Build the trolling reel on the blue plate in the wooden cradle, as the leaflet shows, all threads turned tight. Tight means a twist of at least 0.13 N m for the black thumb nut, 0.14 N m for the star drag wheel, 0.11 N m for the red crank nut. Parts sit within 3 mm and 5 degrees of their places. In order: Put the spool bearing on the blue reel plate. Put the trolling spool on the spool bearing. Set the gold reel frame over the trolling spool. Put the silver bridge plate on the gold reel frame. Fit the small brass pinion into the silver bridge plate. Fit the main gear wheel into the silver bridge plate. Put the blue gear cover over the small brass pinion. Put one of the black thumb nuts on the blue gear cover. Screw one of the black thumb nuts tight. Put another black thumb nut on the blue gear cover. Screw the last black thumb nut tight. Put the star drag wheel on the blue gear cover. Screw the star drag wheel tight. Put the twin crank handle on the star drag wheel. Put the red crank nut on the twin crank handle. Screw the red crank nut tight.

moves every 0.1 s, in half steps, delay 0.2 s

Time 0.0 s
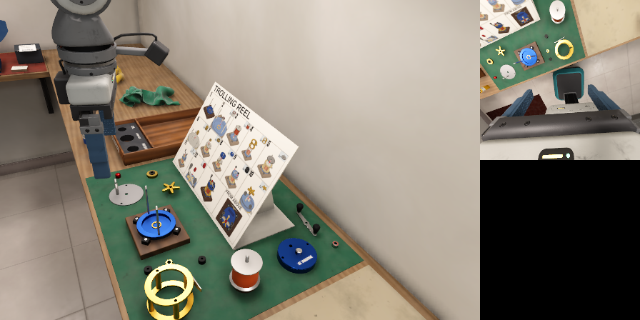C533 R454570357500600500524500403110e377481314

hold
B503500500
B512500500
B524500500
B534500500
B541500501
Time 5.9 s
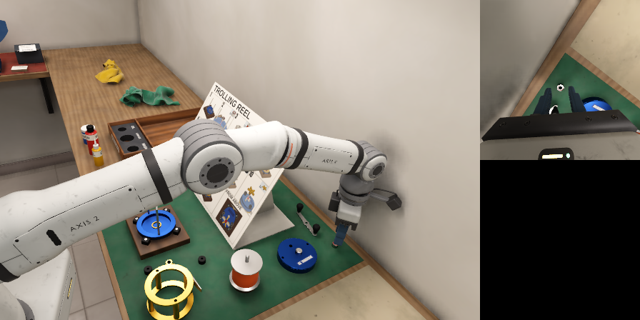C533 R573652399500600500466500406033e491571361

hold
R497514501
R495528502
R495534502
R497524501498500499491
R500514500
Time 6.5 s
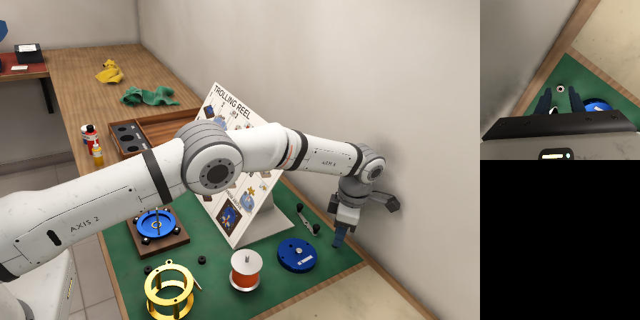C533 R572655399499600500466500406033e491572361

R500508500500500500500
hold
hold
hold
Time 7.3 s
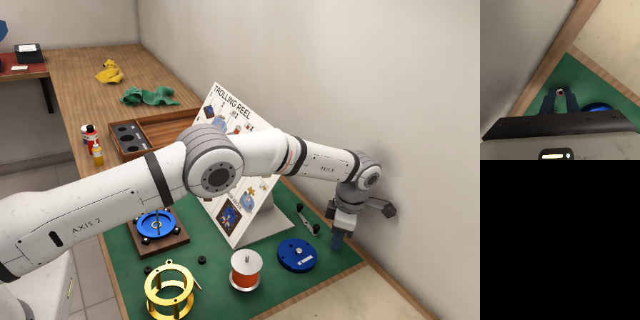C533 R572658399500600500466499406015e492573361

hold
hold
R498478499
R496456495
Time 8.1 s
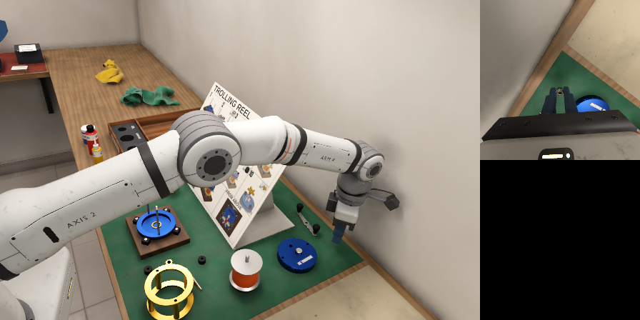C533 R570647396500600500466500406014e489562359

R406442447500502500500
R394448456
R387452468499504502500
R383452482499504502500
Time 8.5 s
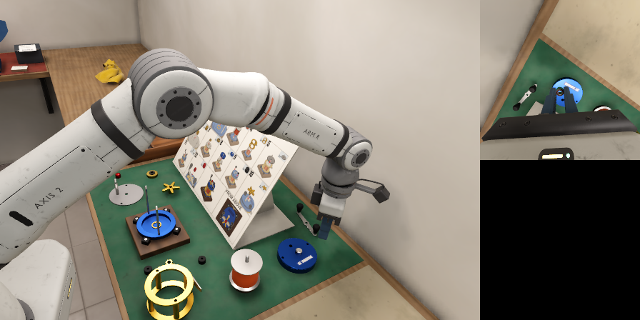C533 R553635386501600500465500406014e475536352

R382452495499506502500
R382452504499506502500
R382454511499506502500
R382456516499506502500
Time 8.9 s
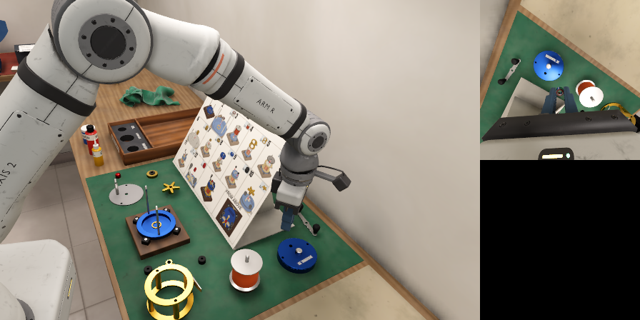C533 R529626384500600500462500408014e458519347

R381458522500508500500
R381460526500508500500
R379466530499508502500
R380474532501508503500
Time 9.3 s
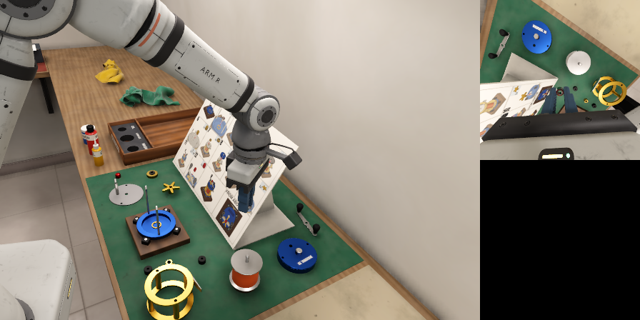C533 R508618387501600500458500409014e444511345

R381486535501506503500
R382498536502506501500
R389518537500506500500
R397536535
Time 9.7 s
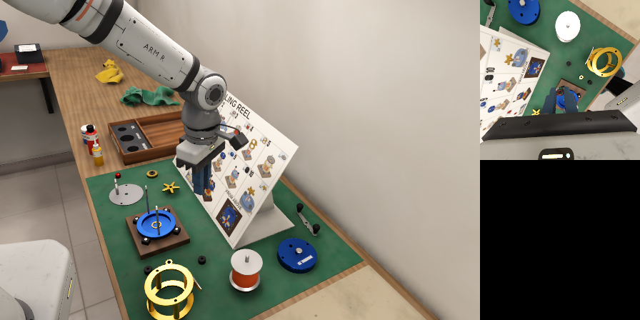C533 R481614394501600500453500412014e426504340

R412560532499502502500
R428578527501502503500
R447598521
R465606515
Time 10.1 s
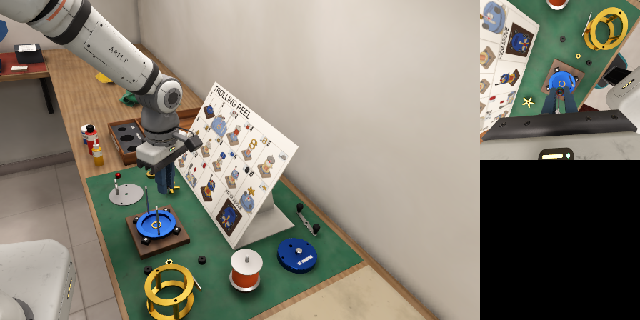C533 R463625400500600499451500413014e422504345

R480602507
R489586503
R495562502
R499538502
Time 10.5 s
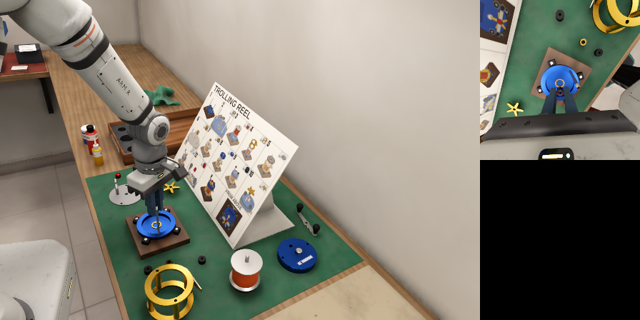C533 R458645402500600499451499413014e429510358

R500518500
hold
hold
hold
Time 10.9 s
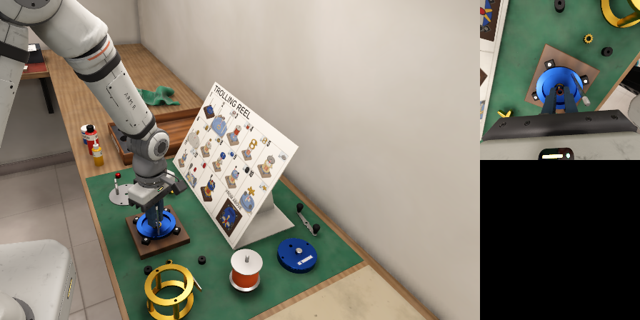C533 R457651403500600500451500413014e431512362

hold
hold
R502502501
R502506501
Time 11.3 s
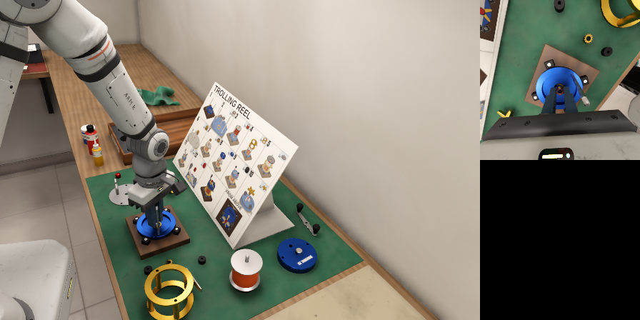C533 R457651403500600500451500413014e431512362

R504506500
R503504499
R501502498
R496500498
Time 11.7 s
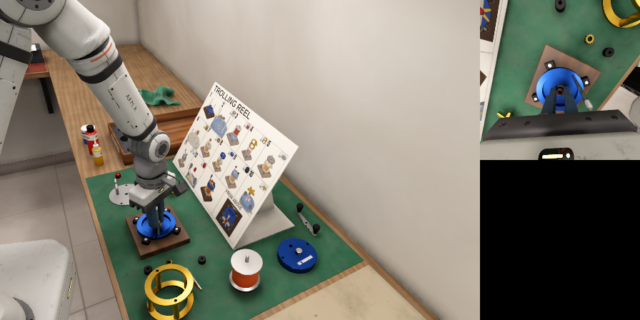C533 R458651403500600500451500413014e432513362

R496500500
R496500503
R498500504
R500500504
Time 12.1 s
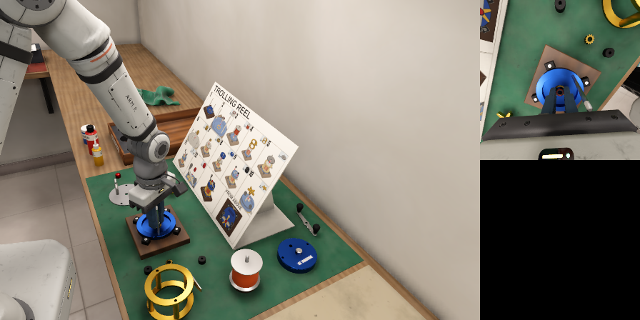C533 R458652403500600500451500413014e432513362

R502500501
R502502501
R500502500
R497502501
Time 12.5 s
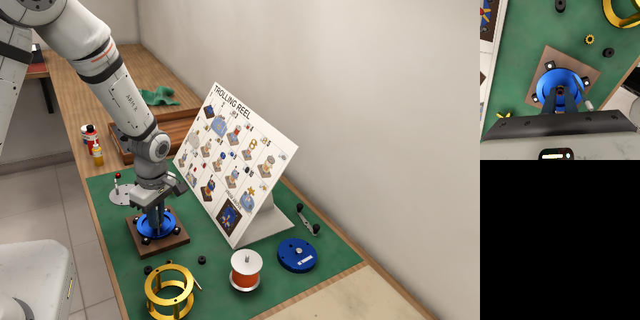C533 R458652403500600500451500413014e432513363

hold
hold
R497504501500502500510
R497504501500502500509
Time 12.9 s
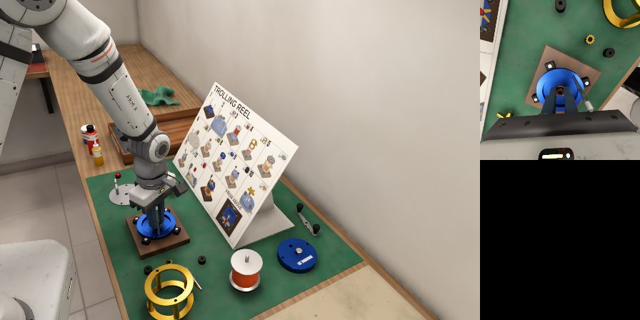C533 R458652403500600500451500413014e432513363

hold
hold
hold
R501498498
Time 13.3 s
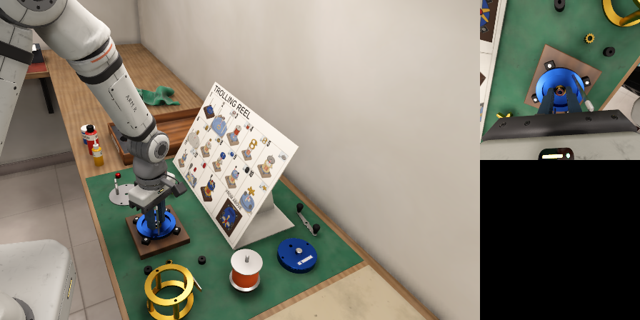C533 R458652403500600500450500413023e432513363

R500488500
R500468500
R501438498500500500540
R504408497500500500540
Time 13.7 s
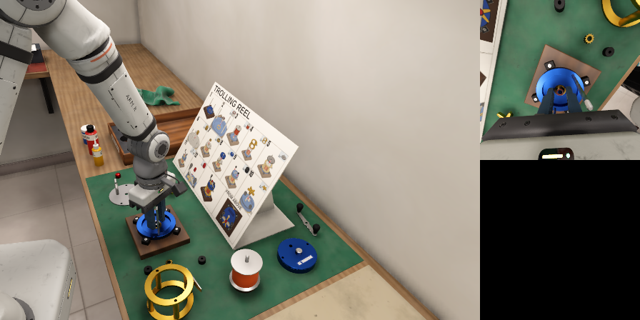C533 R458651403500600500450500413023e432513363

R507388495500500500540
R514380492500498500540
R522382485500498500540
R532388479500496500540
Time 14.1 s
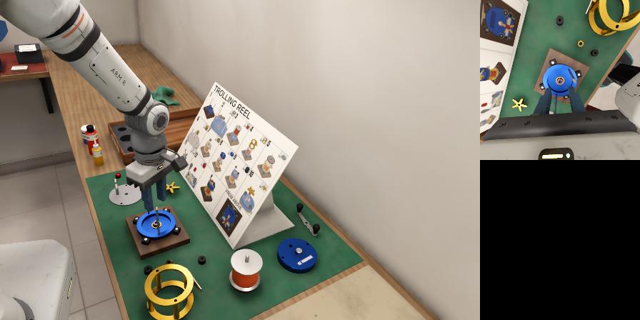C533 R459629402500600500450500413042e422505347

R544406469499496502535
R557426463499494502500
R571454454500492500500
R582480447498492499500
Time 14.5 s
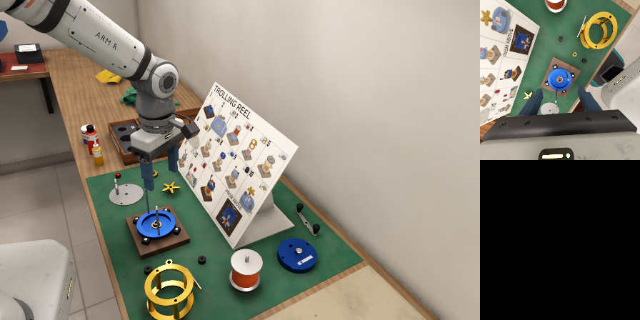C533 R467609396500600500453500412078e417501335

R589506441498492499500
R596526441498490499500
R601540441500490500500
R601548441500490500500
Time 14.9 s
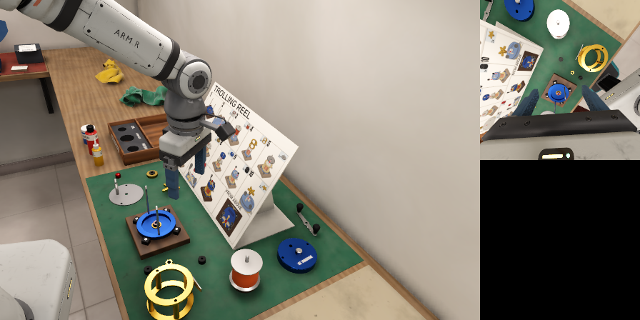C533 R485608384500600500459500409086e423502334

R599556447498492499500
R595562451499494497500
R581566460499496497500
R561568472501496498500
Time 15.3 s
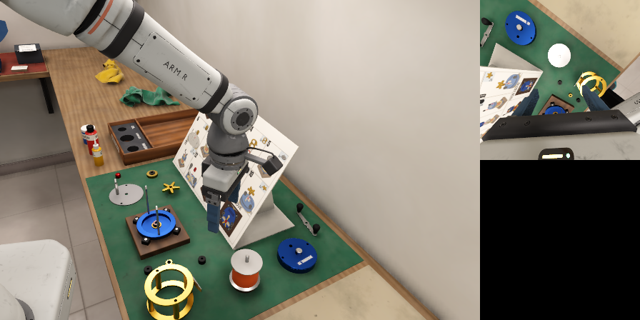C533 R502617374499600500464499407086e434505337

R538560484
R519546494
R506526497
hold
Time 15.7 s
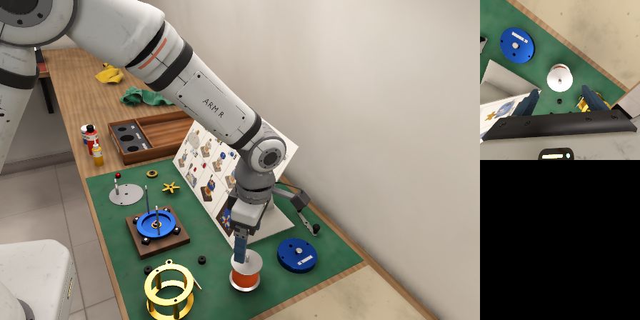C533 R514631369500600500466500406086e449512340

R500502500
hold
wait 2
R499516502
R499534502
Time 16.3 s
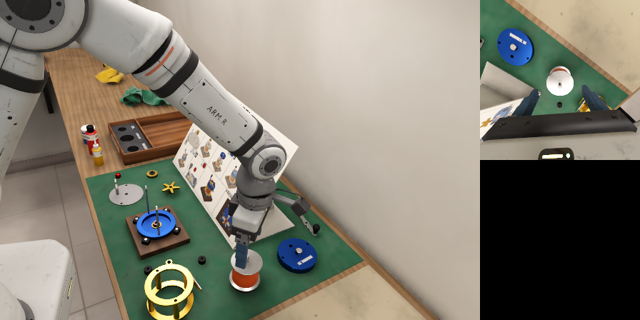C533 R514632369500600500466500406086e450512340

R500552500
R500554500
R498546499
R499530502500500500491
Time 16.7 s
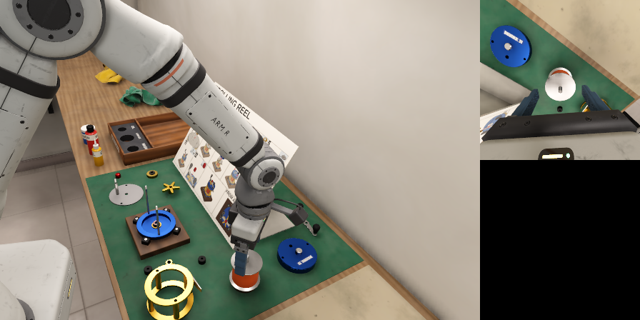C533 R514641369500600500466500406086e454516342

R500514500
R500506500
hold
hold
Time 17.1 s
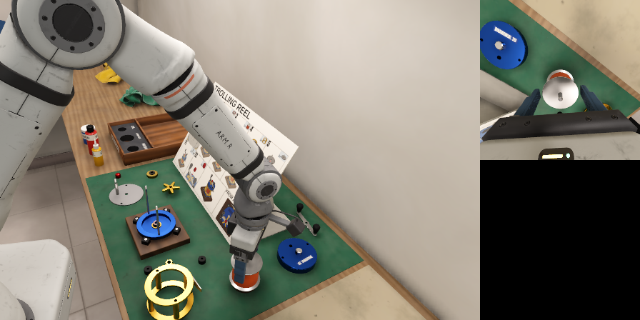C533 R514645369500600500466500406077e457517343

R500500500500500500460
R500500500500500500460
R500500500500500500460
R500500500500500500490
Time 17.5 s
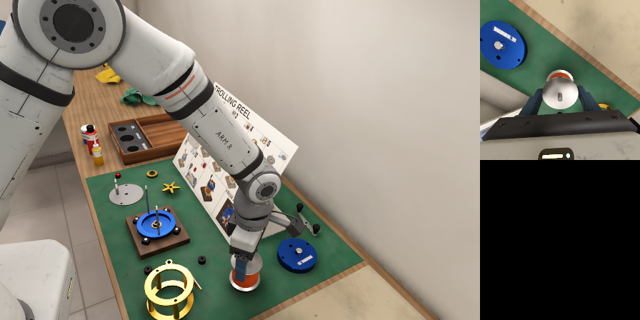C533 R514645369500600500466500406068e457517343

R500500500500500500490
R500500500500500500490
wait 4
R500480500
R497456501
R486428508
R470412518
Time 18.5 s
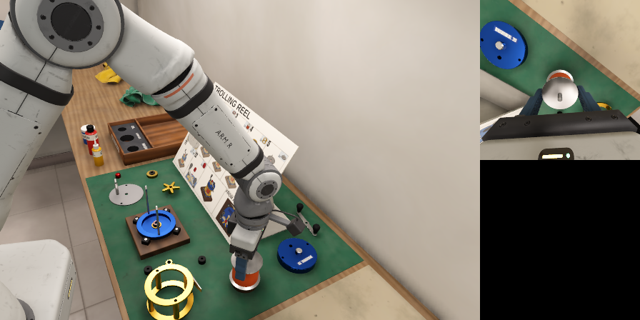C533 R514642369500600500466500406068e455516343

R450406530
R433408539
R421416546
R413426551
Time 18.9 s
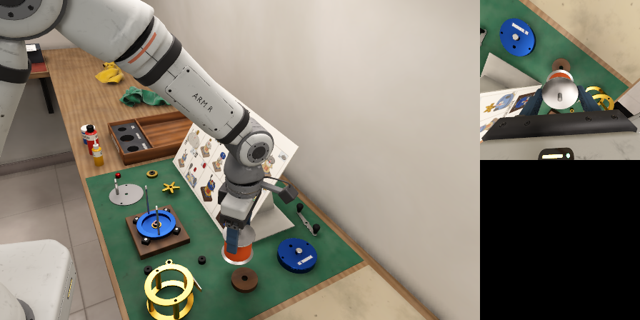C533 R507626373500600500466500406068e445510340

R407434554
R403442557
R400452557
R399464559
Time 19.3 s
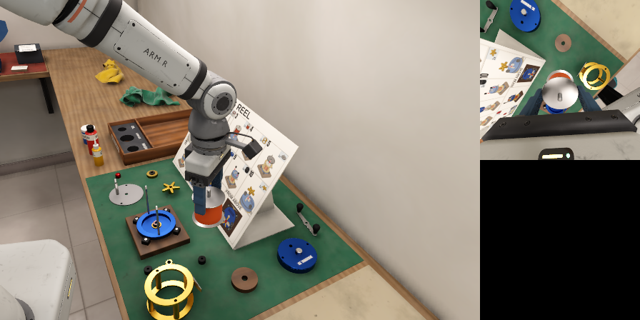C533 R489612384500600500466500406068e428503337

R401482560
R405502557499500502500
R419524549
R438538539
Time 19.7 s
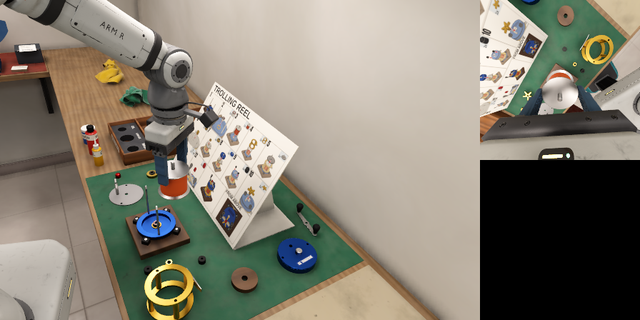C533 R467606397500600500466500406068e416501334

R462540523
R483532511
R494516503
hold
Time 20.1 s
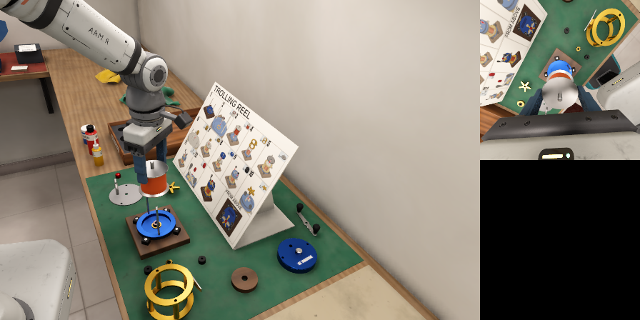C533 R458613403500600499466499406068e416501338

hold
hold
hold
R500528500
R500558500
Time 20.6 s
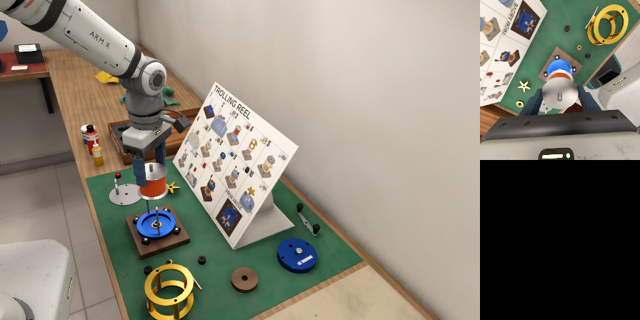C533 R458614403500600500466500406068e417502339

R500576500500500500500
R500572500
R501564498
R501554498
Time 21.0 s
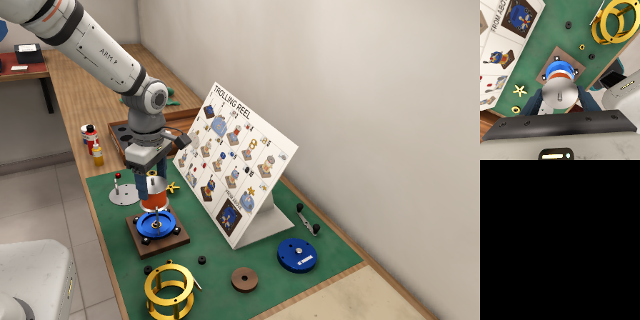C533 R458627403500600500466500406068e421504346

R500540500
R498528499
R498520499
R500516500
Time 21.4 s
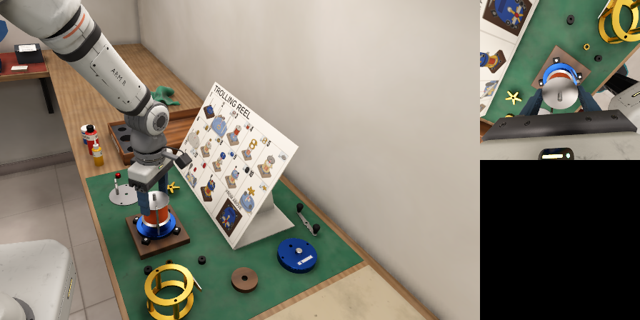C533 R458636403500600500466500406068e425506351

R500512500
R500508500
hold
hold
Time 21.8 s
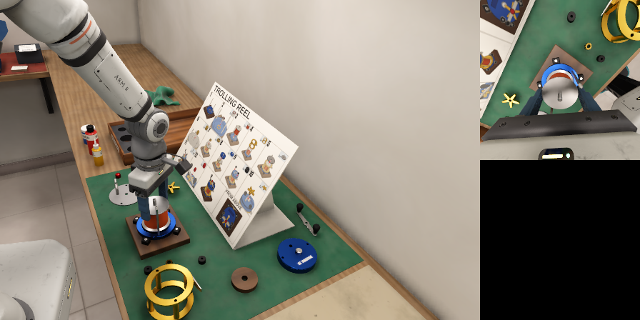C533 R458639403500600500466500406068e426508354

R500500500500500500510
hold
hold
hold
R500498500
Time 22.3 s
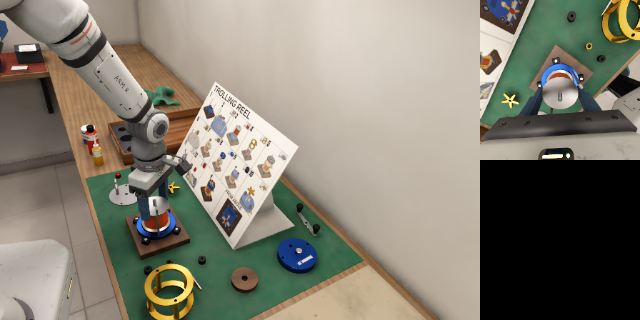C533 R458640403500600500466500406073e426508354

R500482500
R501462498
R504444489500496500500
R508438473500492500532
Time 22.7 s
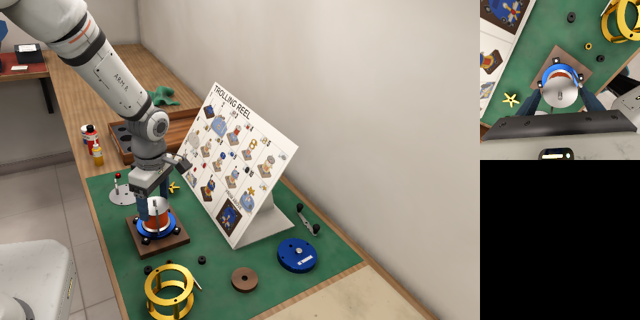C533 R458638403500600500466500406078e426508354

R520440447500484500500
R528448424500476500500
R534462405500466500500
R536480397498456499500
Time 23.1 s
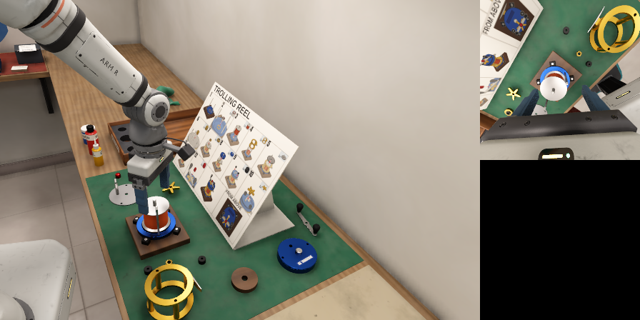C533 R461624393500600500476500403095e420502339

R539502391498450499500
R541520392498450499500
R538538398498456499500
R535552407498464499500
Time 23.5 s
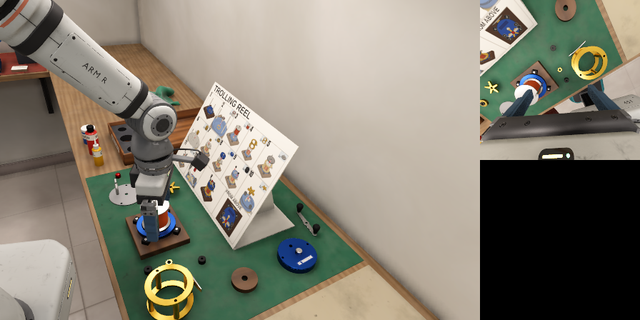C533 R468623375500600501504501400110e416500331

R527560426498474499500
R521560445498484499500
R510548469498492499500
R503534486
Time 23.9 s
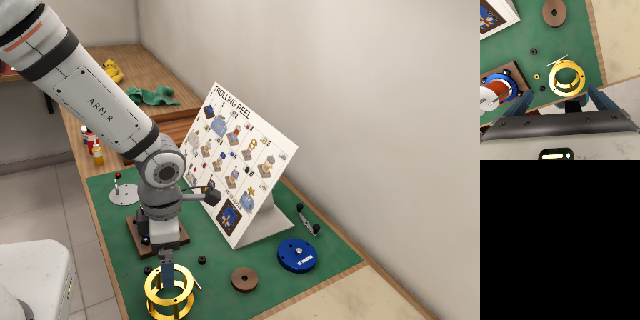C533 R474634356500600500527500404110e424502330

R502516496
R501506498500500500500
hold
hold
